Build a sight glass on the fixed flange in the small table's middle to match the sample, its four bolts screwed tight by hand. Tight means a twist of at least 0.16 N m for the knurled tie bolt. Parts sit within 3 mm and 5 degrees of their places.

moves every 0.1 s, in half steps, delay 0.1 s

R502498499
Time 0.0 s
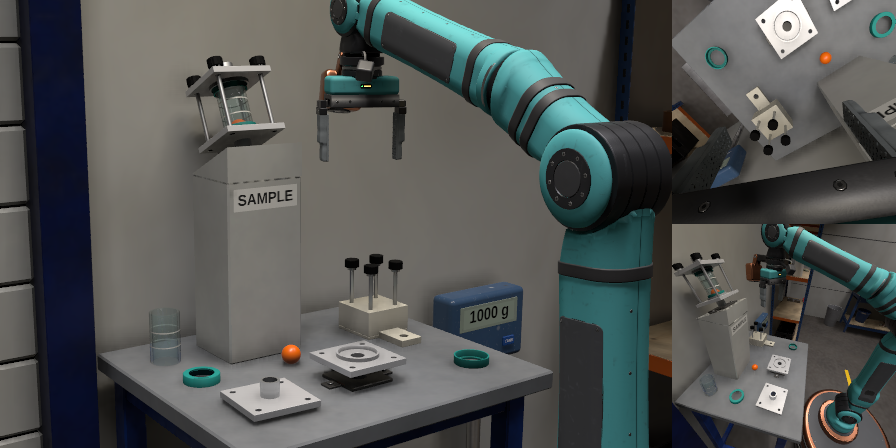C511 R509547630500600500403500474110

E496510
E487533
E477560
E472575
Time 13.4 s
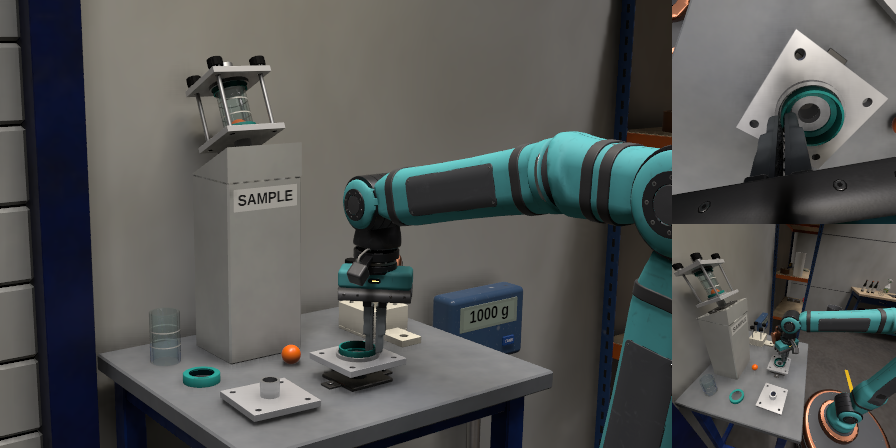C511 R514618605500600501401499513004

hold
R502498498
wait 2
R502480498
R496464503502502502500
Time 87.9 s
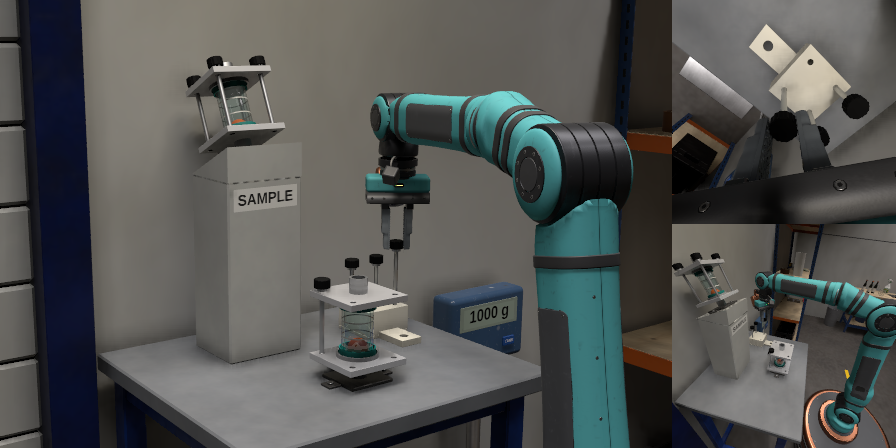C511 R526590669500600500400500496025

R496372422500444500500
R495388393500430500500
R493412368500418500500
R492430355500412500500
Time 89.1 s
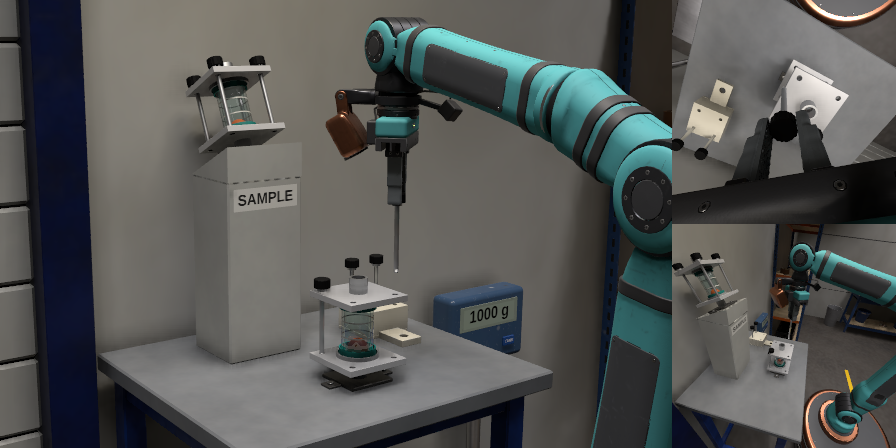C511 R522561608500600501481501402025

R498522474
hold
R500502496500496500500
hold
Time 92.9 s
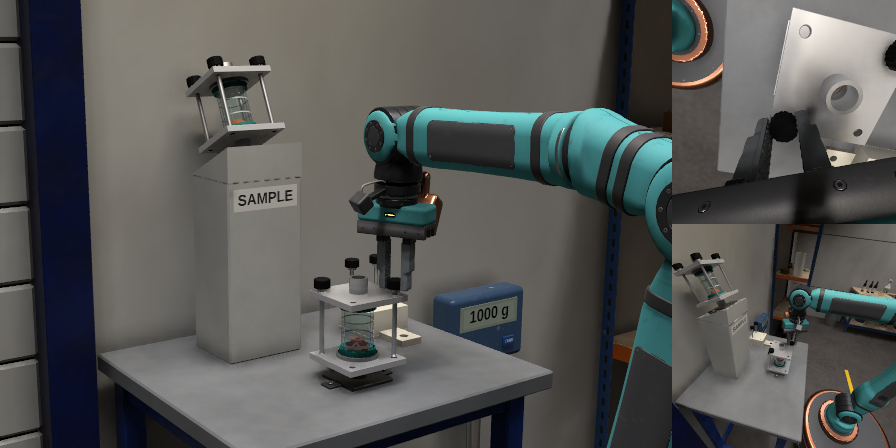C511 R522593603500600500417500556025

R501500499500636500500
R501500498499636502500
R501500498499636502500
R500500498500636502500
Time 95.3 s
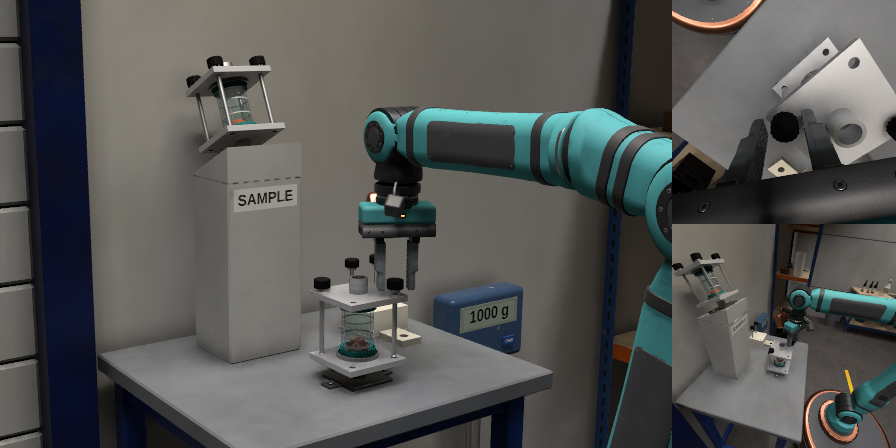C511 R522593603500600500402500478035

R501498498500362500500
R501498498500362500500
R501498499500362500500
R502498499500362500500
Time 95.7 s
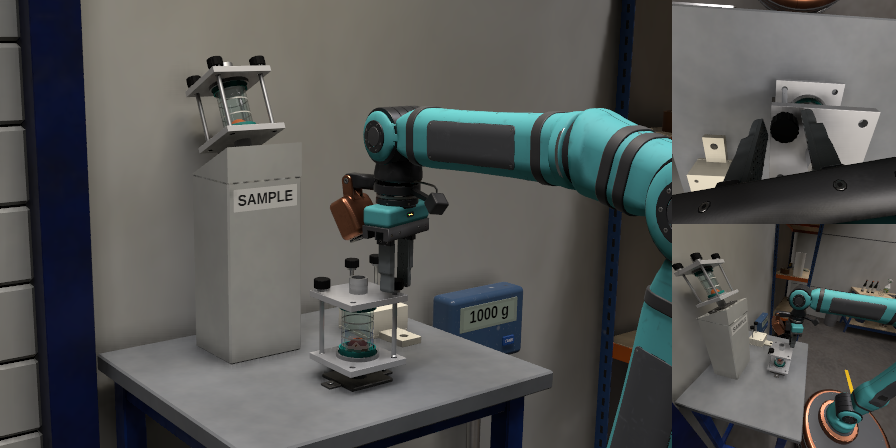C511 R522593603500600500448500415035

R501498497500362500500
R500498498500362500500
R500498498500362500500
R500498498500362500500
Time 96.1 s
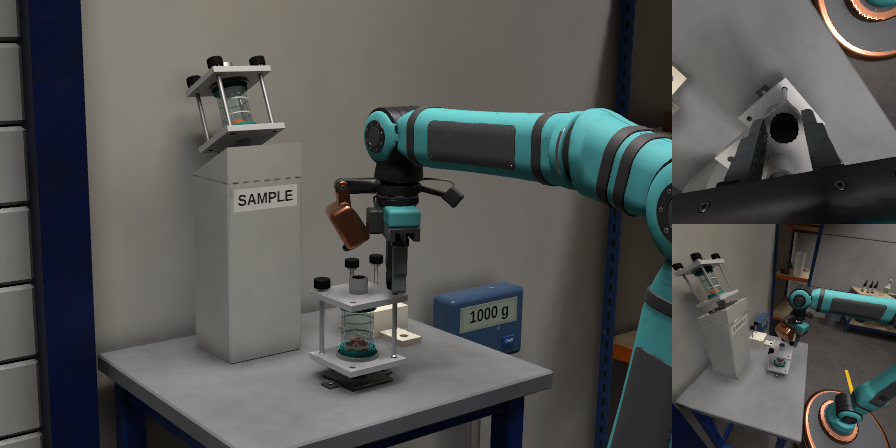C511 R522593603500600500525500403035

R501498498500362500500
R501496498501362498500
R501496499500362497500
R501498497499362498500
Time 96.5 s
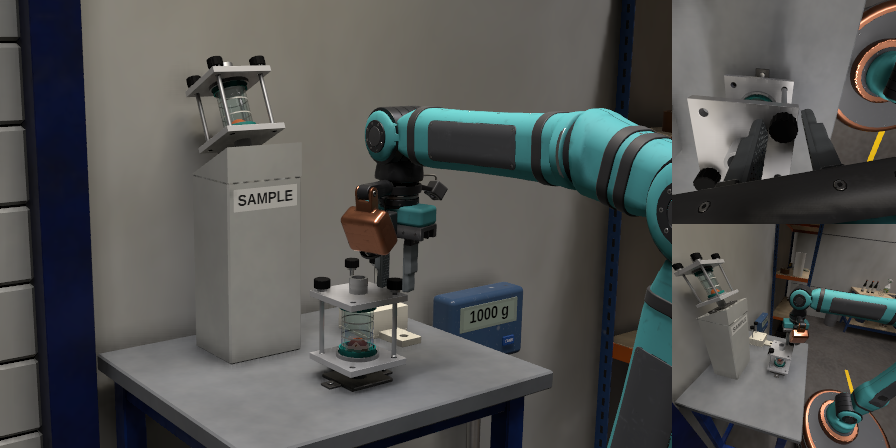C511 R522593603500600500587501450035

R501498497499362498465
R500498498500418500500
R502498498500504500500
R502498498500580500500
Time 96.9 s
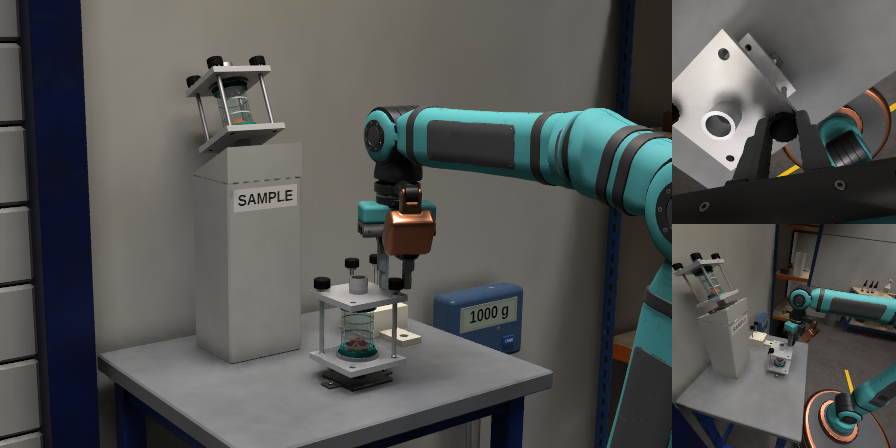C511 R522593603500600500598500521024

R502498498500620500500
R502498498500634500500
R502498498500638500500
R502498499500640500500
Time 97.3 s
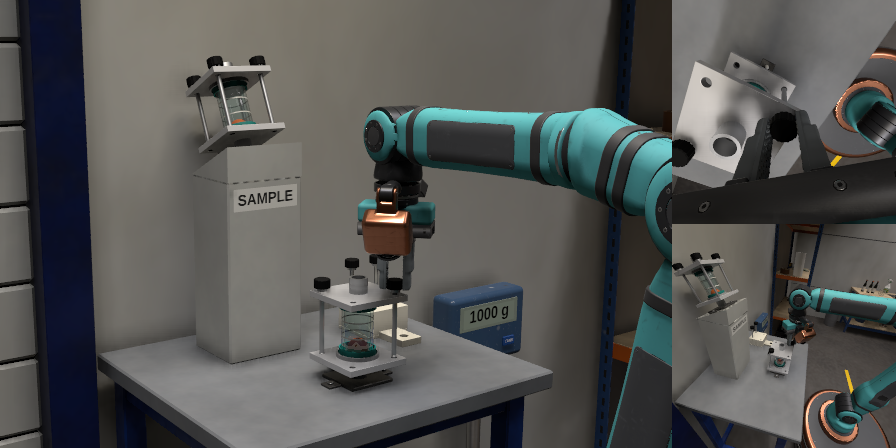C511 R522593603500600500595500468024

R502498499501638502500
R501498499501638501500
R501498498502638501500
R501498498500638500500
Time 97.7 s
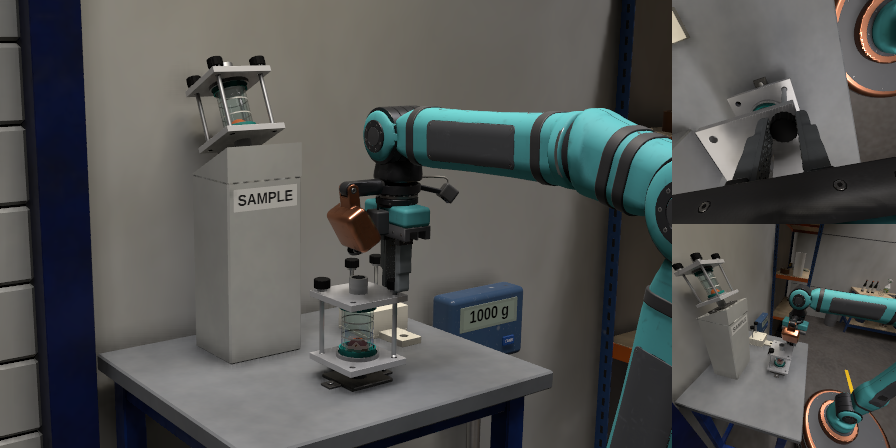C511 R522593603500600500543500410024

R502498499500638502500
R502498498502638502500
R502498500500638502500
R502498499500638500500
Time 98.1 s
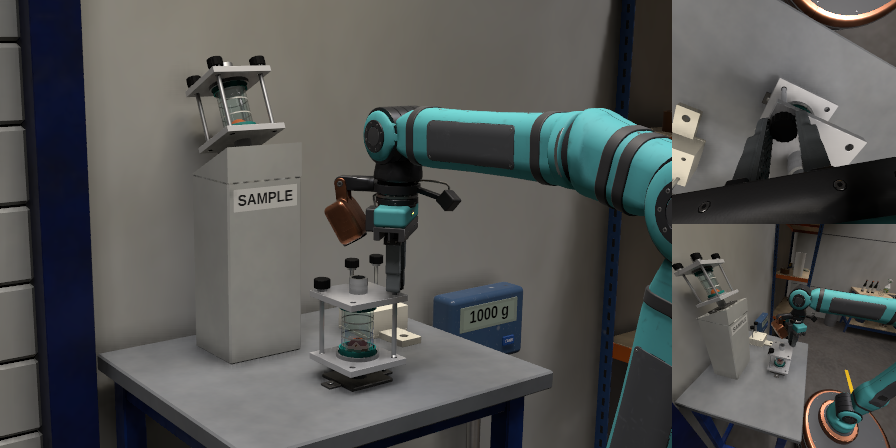C511 R522593603500600500465500406024

R502498499500638500500
R501498499500638500500
R501498498500638500500
R503498499500638500500
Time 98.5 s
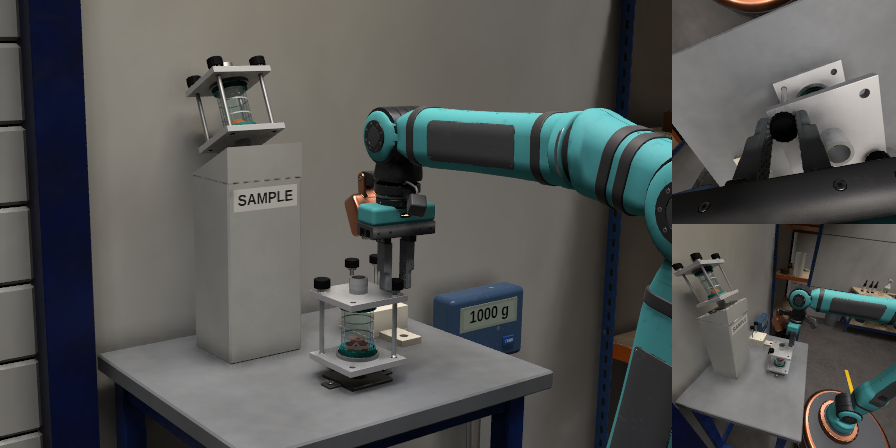C511 R522593603500600500408500460024

R502498498500638500500
R502498500500638500500
R502498500500638500500
R502498499500638500500
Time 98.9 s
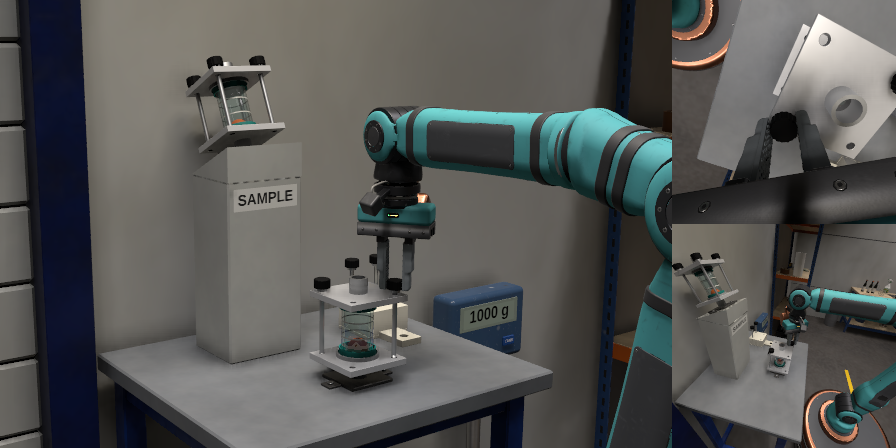C511 R522593603500600500407500538024

R502498499501638502500
R501498499501638501500
R503498499500638500500
R503498499500640500500
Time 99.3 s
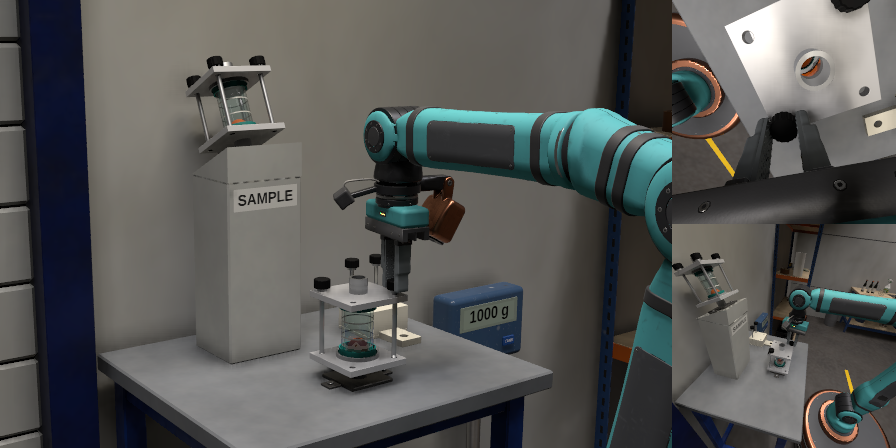C511 R522593603500600500462500593024

R502498498500640500500
R502498498500638500500
R502498500500624500500
R502498499500584500500
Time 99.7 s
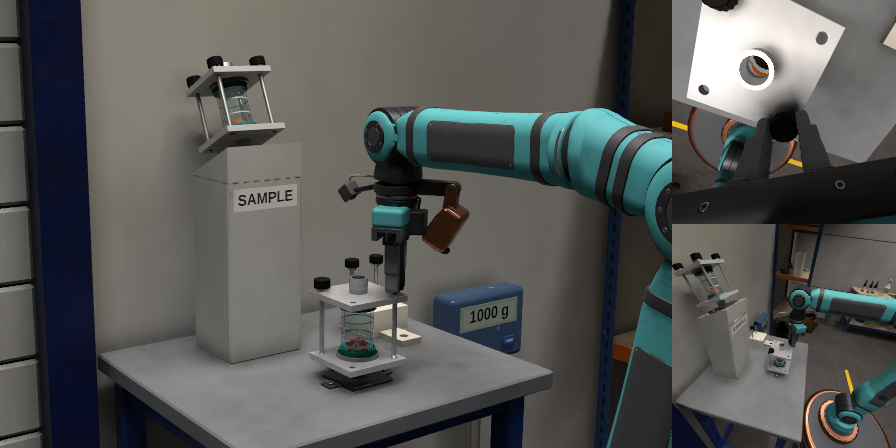C511 R522593603500600500541500591024

R502498499500544500500
hold
hold
hold
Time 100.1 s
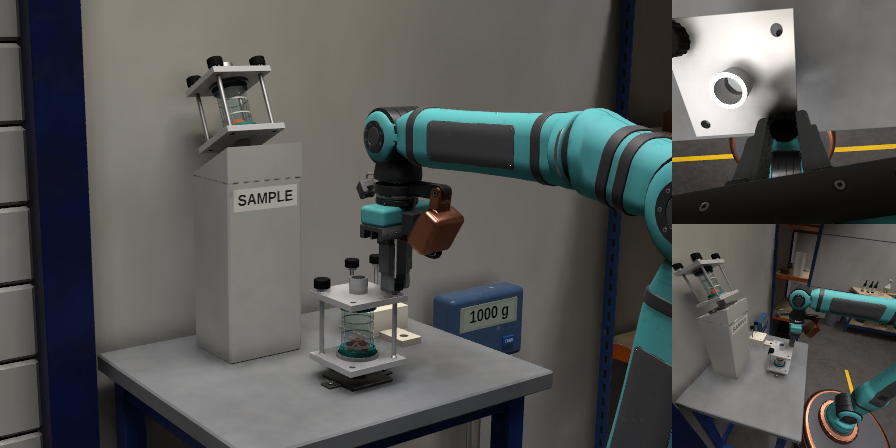C511 R522593603500600500571500570024

R501498499500456500511
R501498499500412500500
R501498499500376500500
R502498499502366499500
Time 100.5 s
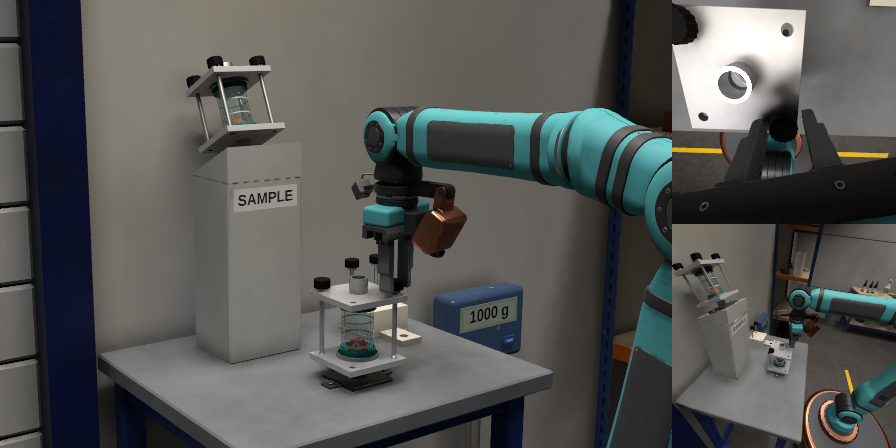C511 R522593604500600500556500583035

R501498497502362499500
R502498498502362500500
R502498498500362500500
R500498498500362500500
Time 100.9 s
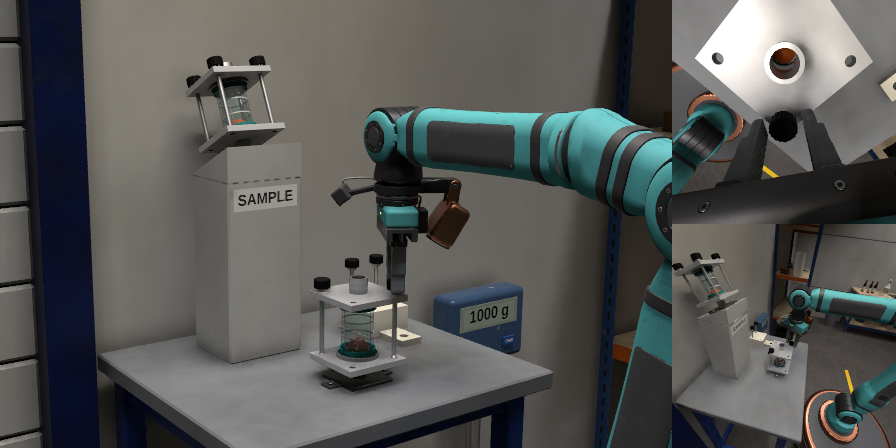C511 R522593603500600500481500598035

R501498498500362500500
R501498498500362500500
R501498499500362500500
R501498497500362500500
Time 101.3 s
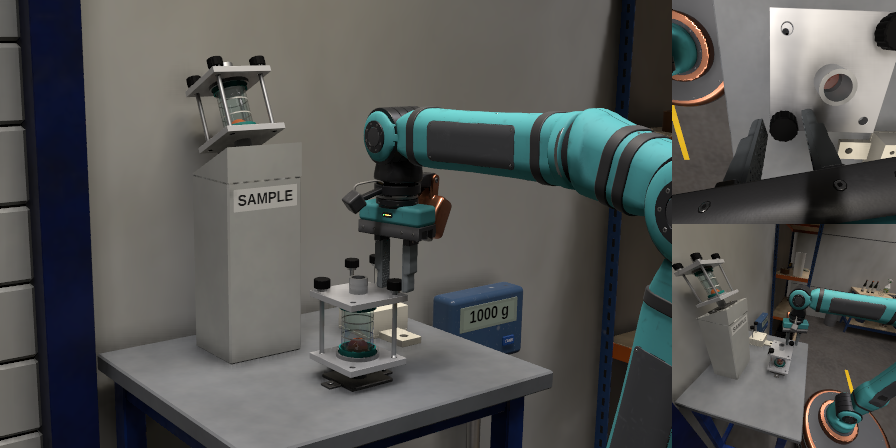C511 R522593604500600500416500555035

R501498497502362499500
R502498498502362500500
R502498498500362500500
R500498498500362500500
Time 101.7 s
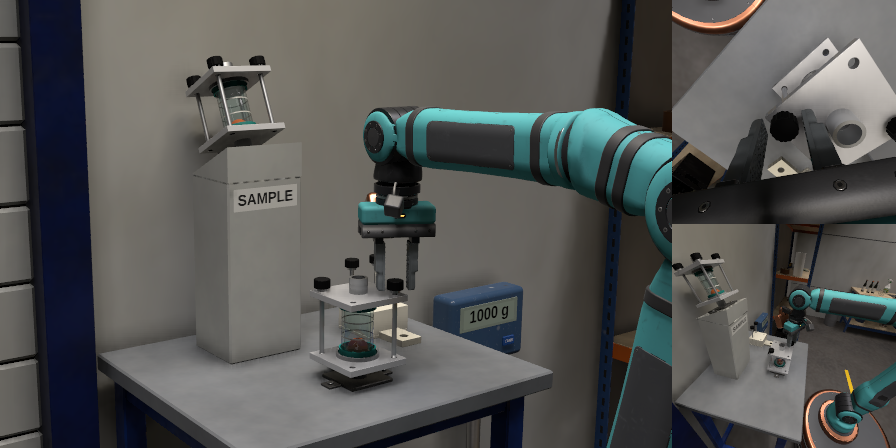C511 R522593603500600500402500478035

R501498498500362500500
R501498498500362500500
R501498499500362500500
R502498499500362500500
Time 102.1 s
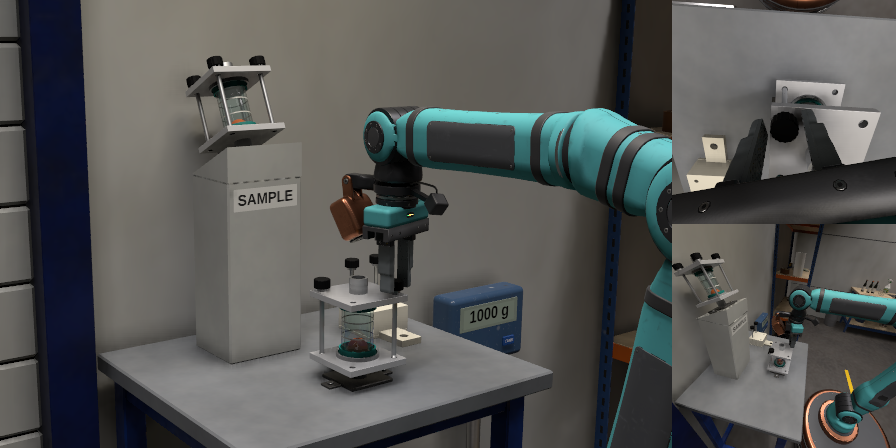C511 R522593603500600500448501415035

R501498497500362500500
R500498498500362500500
R500498498500362500500
R500498498500362500500
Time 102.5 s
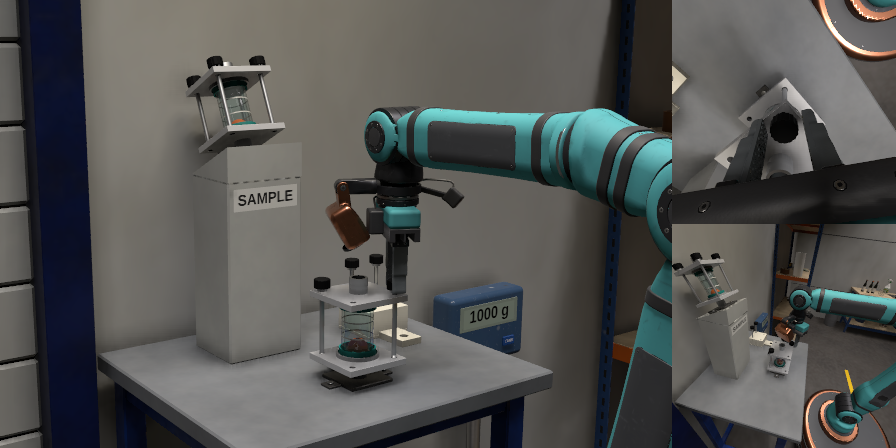C511 R522593603500600501525501403035

R501498498500362500500
R501498498500362497500
R501498499500362497500
R502498499499362498500
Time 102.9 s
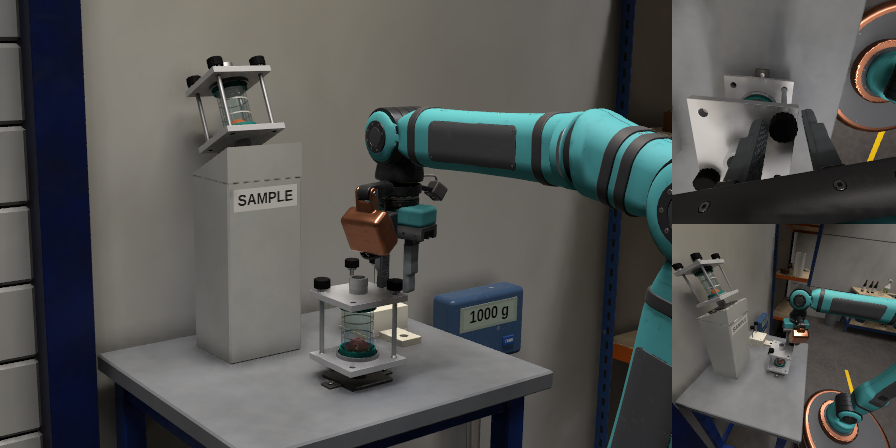C511 R522593603500600500587501450035

R501498497500362500465
R500498498500418500500
R502498498500504500500
R502498498500580500500
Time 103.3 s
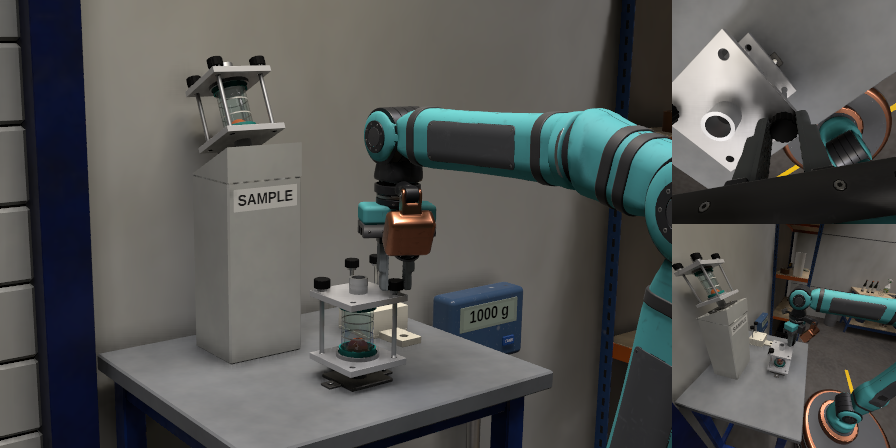C511 R522593603500600500598500521025

R502498498500620500500
R502498498500634500500
R502498498500638500500
R501498497500640500500
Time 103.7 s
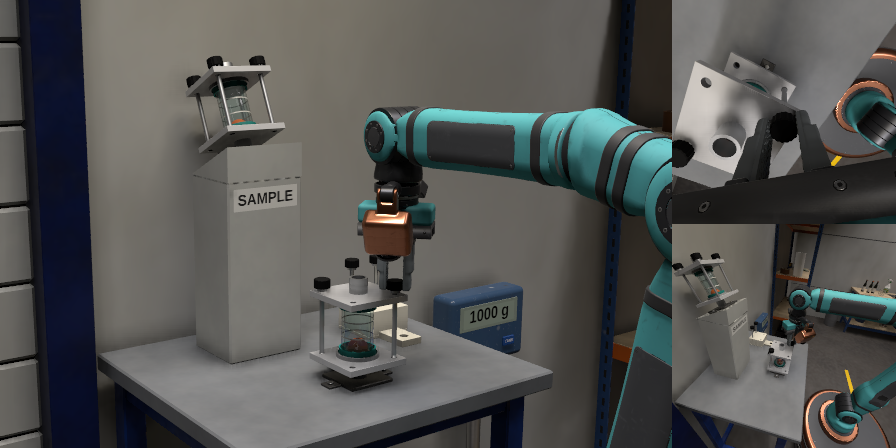C511 R522593603500600500595500468025

R502498499500640500500
R501498499500638500500
R501498498500638500500
R501498498500638500500
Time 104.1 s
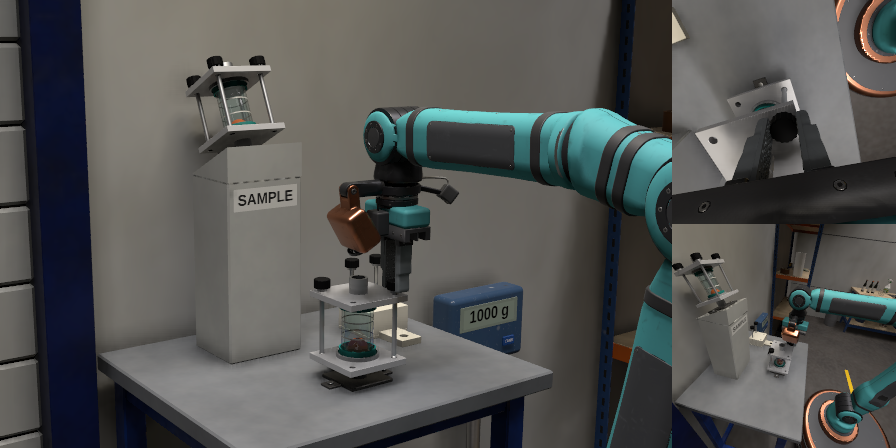C511 R522593603500600500543500410025

R502498499500638502500
R502498498500638502500
R502498500500638502500
R502498499500638500500
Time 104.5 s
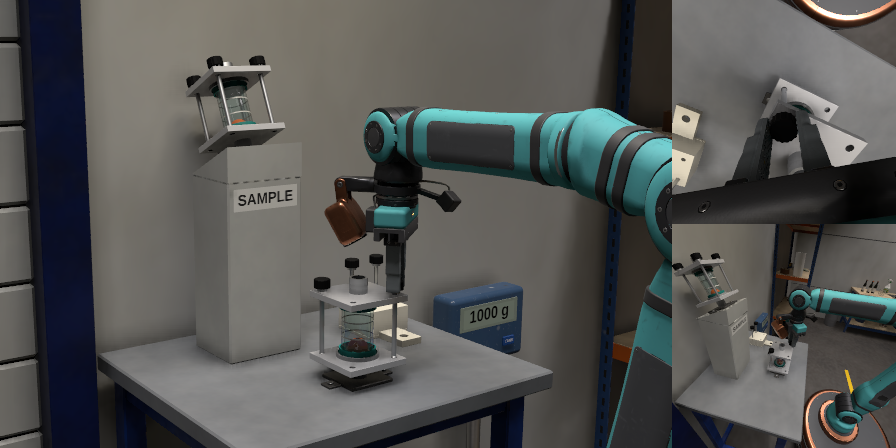C511 R522593603500600500465500406025

R502498499500638500500
R501498499501638501500
R501498498502638501500
R503498499500638500500
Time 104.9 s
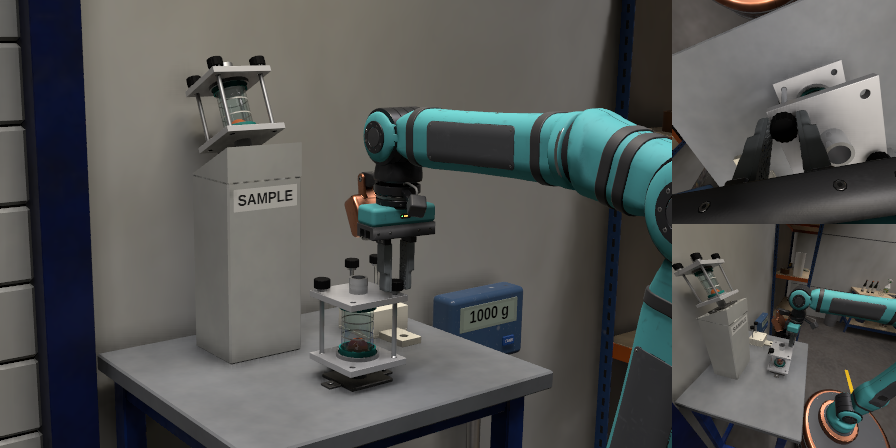C511 R522593603500600500408500460025

R502498500500638500500
R502498500500638500500
R502498500500638500500
R502498499500638500500
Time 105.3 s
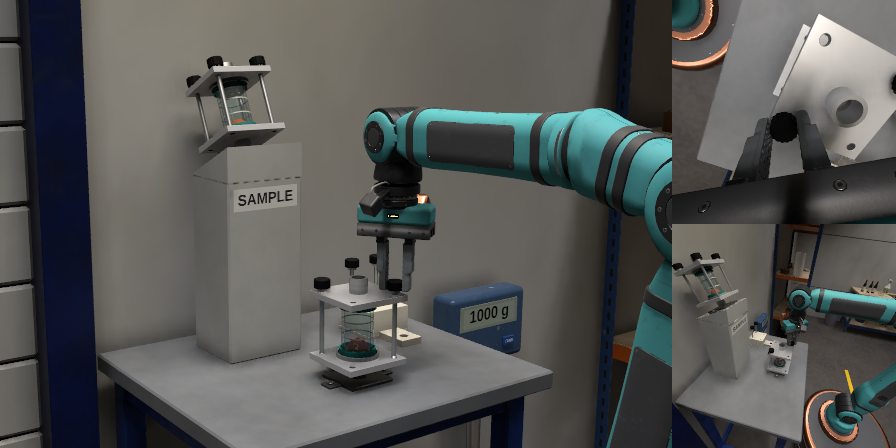C511 R522593603500600500407500538025

R502498499501638502500
R503498500501638501500
R503500499502638501500
R503500499500640500500
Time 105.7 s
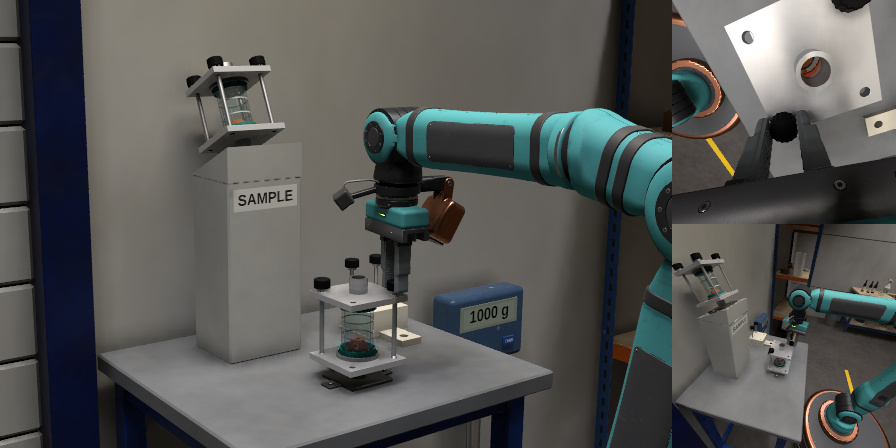C511 R522593603500600500462500593025

R502500498500640500500
R502500498500638500500
R502500500500624500500
R504498498500584500500
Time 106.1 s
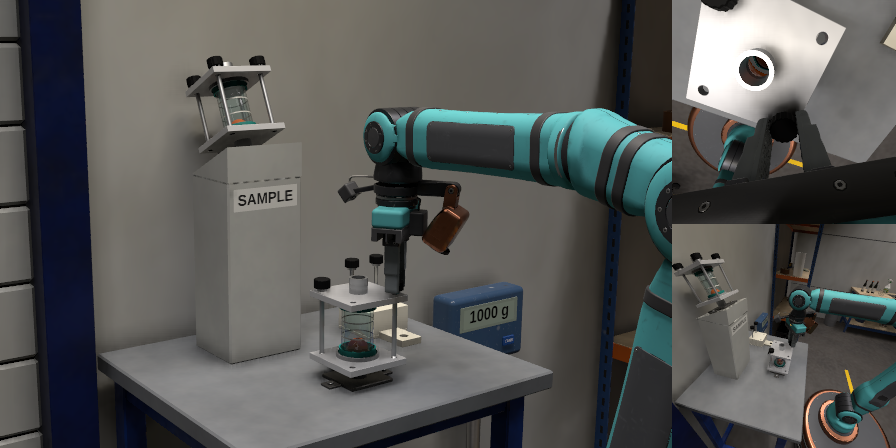C511 R522593603500600500541500591025

R503498498500544500500
hold
hold
hold
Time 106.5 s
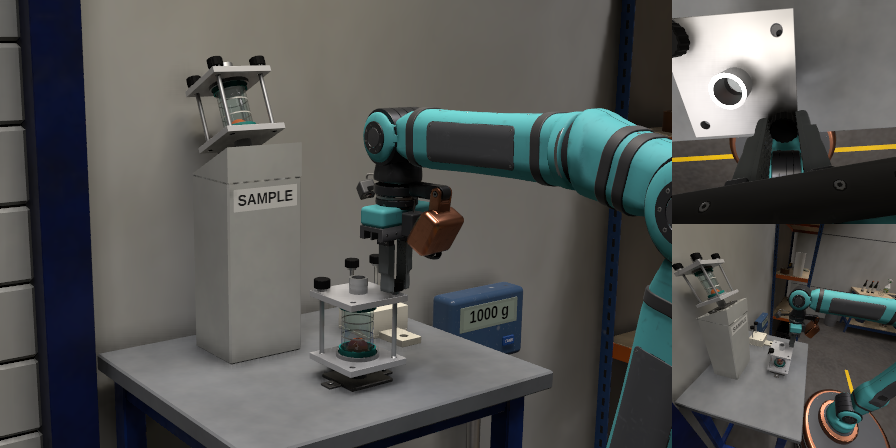C511 R522593603500600500571500570025

R501498499500456500510
R501498499500410500500
R501498499500376500500
R503498498502364499500
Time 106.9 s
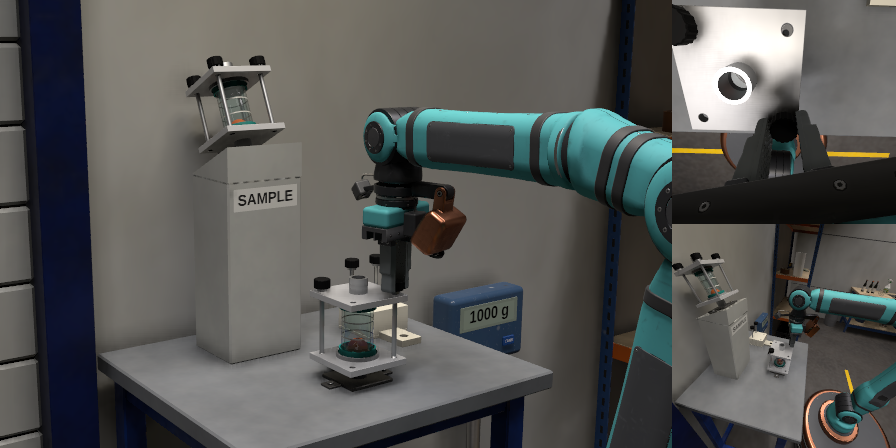C511 R522593603500600500556500583025

R504498498502362499500
R502500500502362500500
R502498498500362500500
R500498498500362500500
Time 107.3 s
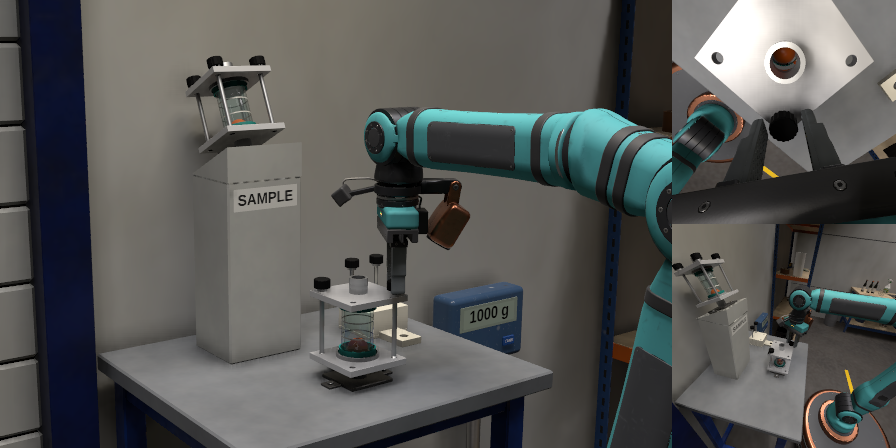C511 R522593603500600500481500598035

R501498498500362500500
R501498498500362500500
R500498497501362499500
R501498497502362499500
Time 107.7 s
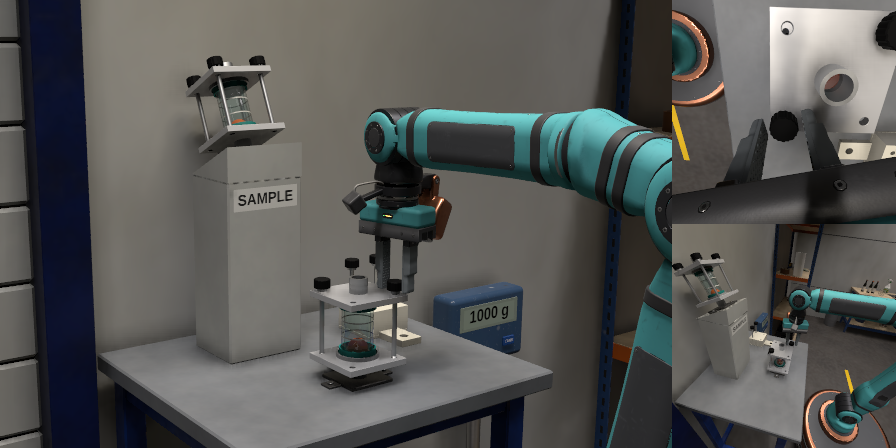C511 R522594604500600500416500555035

R501498497500362500500
R502498498500362500500
R502498498500362500500
R500498498500362500500
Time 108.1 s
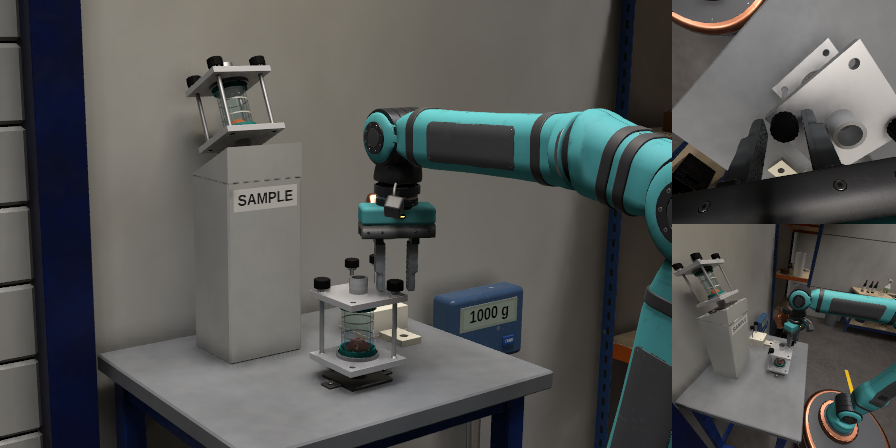C511 R522594603500600500402500478035

R501498498500362500500
R501498498500362500500
R501498499500362500500
R502498499500362500500
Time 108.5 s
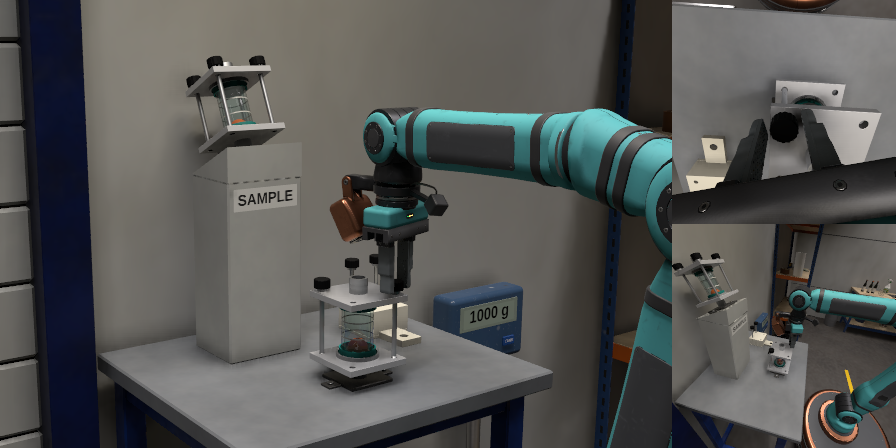C511 R522594603500600500448500415035

R502498499500362500500
R500498498500362500500
R500498498500362500500
R500498498500362500500
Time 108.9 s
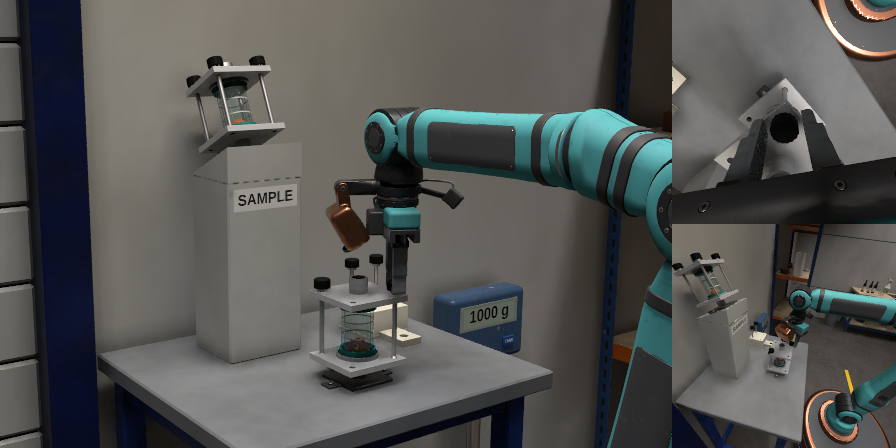C511 R522594603500600500525500403035

R501498498500362500500
R501498498498362499500
R501498499500362497500
R502498499501362497500
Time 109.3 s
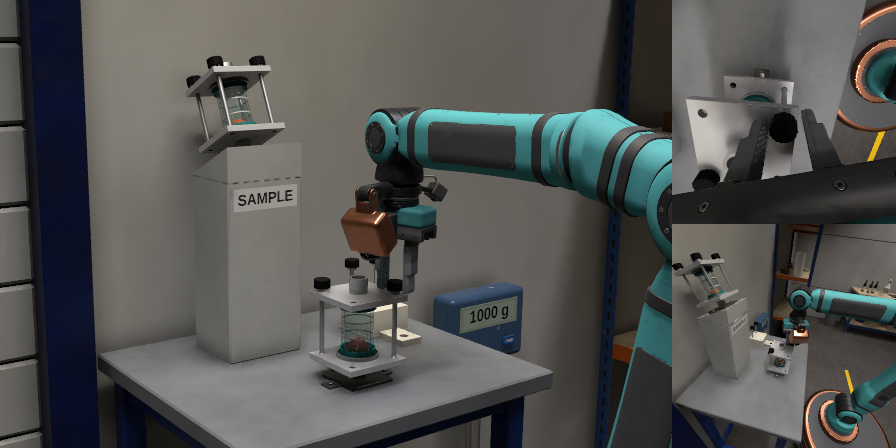C511 R522594603500600500587501450035

R499498498500362500465
R500498498500418500500
R500498498500504500500
R502498498500580500500
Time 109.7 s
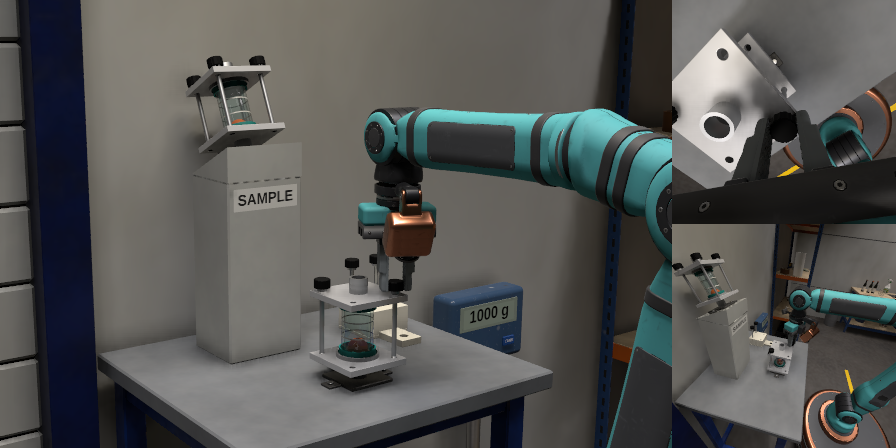C511 R522594603500600500598500521024

R502498498500620500500
R502498498500634500500
R502498498500638500500
R502498499500638500500
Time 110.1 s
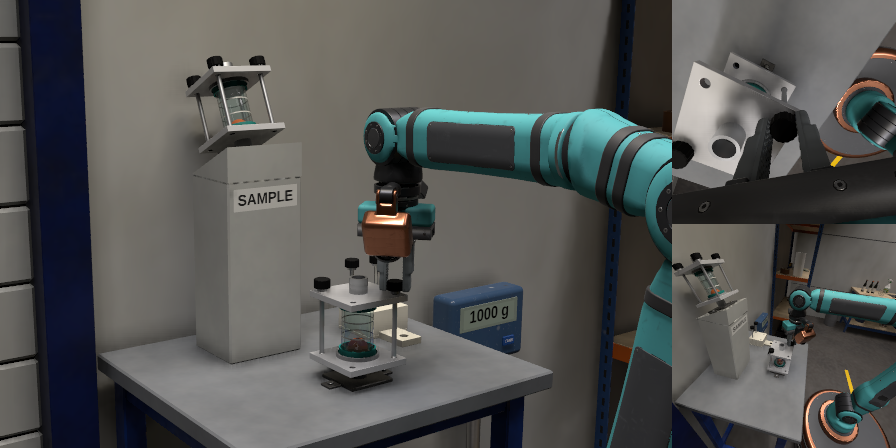C511 R522594603500600500595500468024

R502498499500638500500
R501500499501638501500
R501500498502638501500
R503500499499638502500
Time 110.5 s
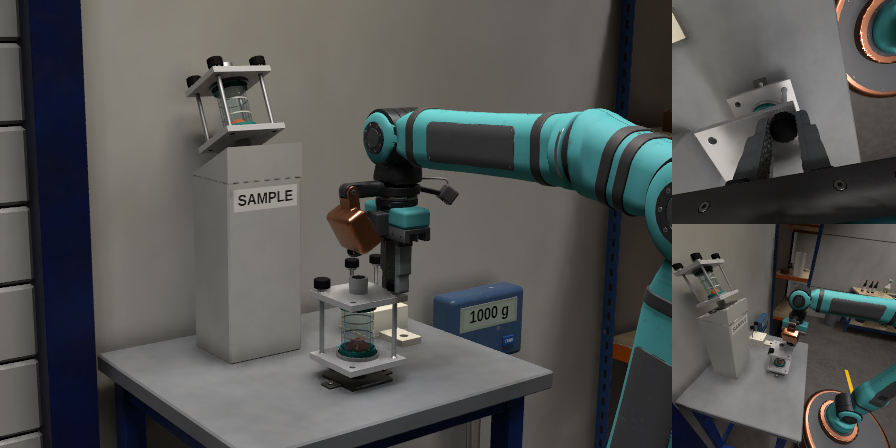C511 R522594603500600500543500410024

R502500499500638502500
R502500498500638502500
R502500500500638500500
R502500499500638500500
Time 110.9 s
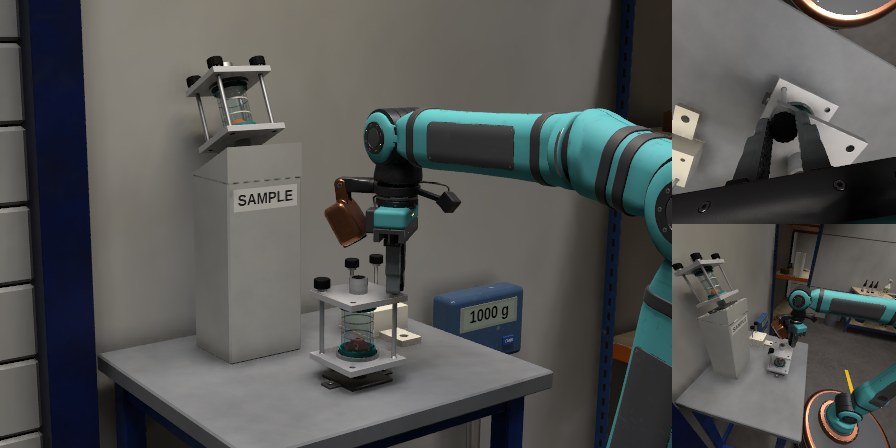C511 R522594603500600500465500406024

R502500499500638500500
R501500499501638501500
R501500498502638501500
R503500499500638500500
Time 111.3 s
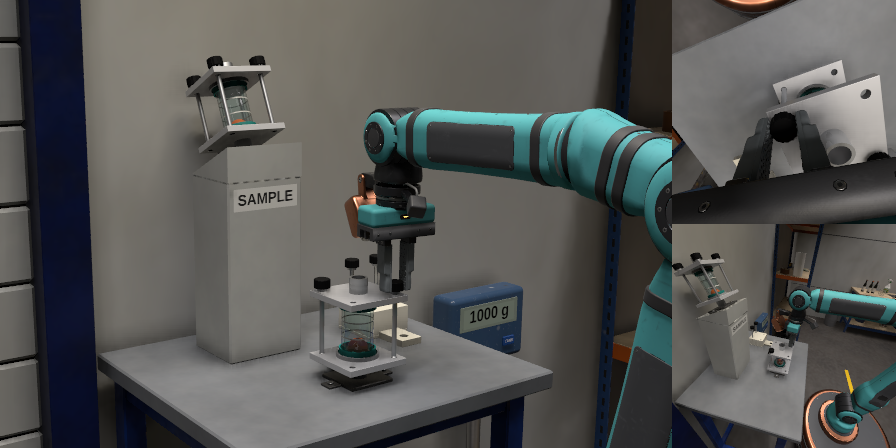C511 R522594603500600500408500460024

R502500498500638500500
R502500498500638500500
R502500500500638500500
R502500499500638500500
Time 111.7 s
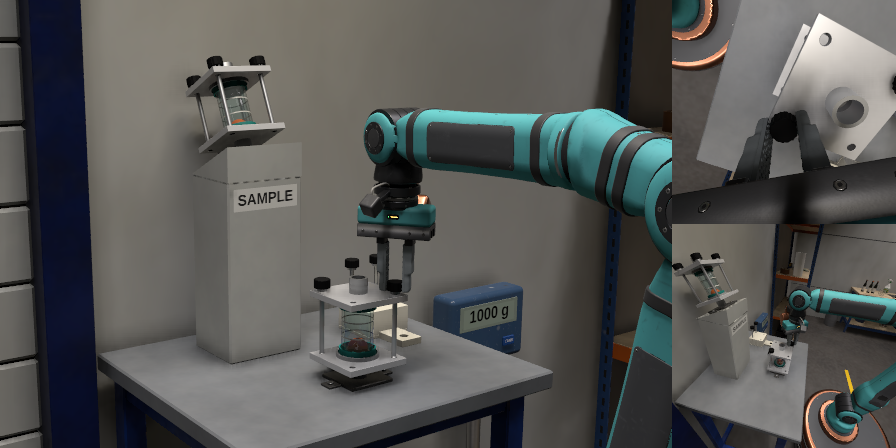C511 R522594603500600500407500538024

R502500499500638500500
R501500499500638500500
R503500499500638500500
R503500499500640500500
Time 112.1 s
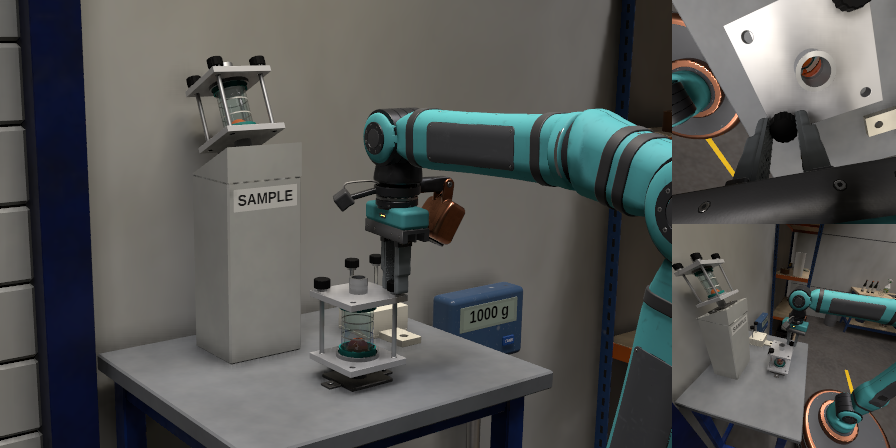C511 R522594603500600500462500593024

R502500498500640500500
R502500498500638500500
R502500500500624500500
R502500499500584500500
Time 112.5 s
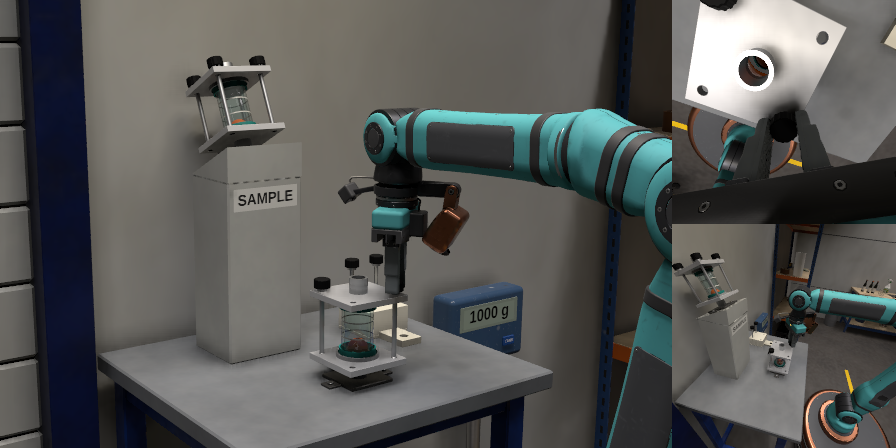C511 R522594603500600500541500591024

R502500499500544500500
hold
hold
hold
